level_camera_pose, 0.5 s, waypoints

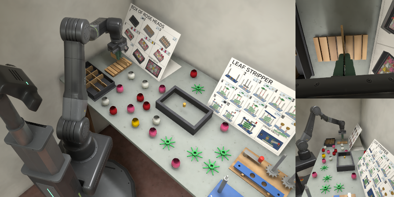R -176 1072 1214, 0 100 0, 67 0 74, 2. Base. Camera 1151, 0 77 64, 100 0 0
R456768554500600500567500574002 B500500500

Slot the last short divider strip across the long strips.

R446762536500600500511500599000
